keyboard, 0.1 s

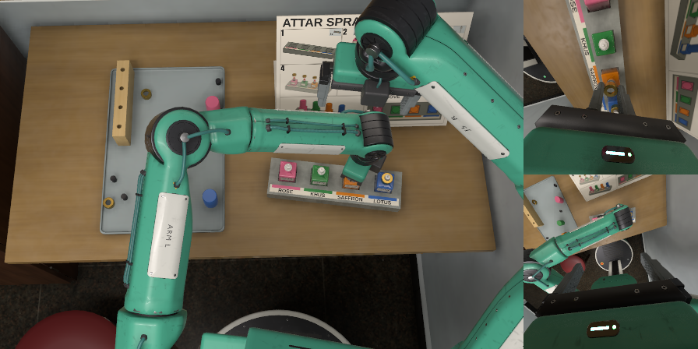R 149 783 375, -1 100 0, 99 1 -11, 110. L 208 1239 424, 0 100 0, 45 0 89, 25. Base. Camera 1344, 0 95 32, 100 0 0

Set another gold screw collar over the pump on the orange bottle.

L> f5 x11
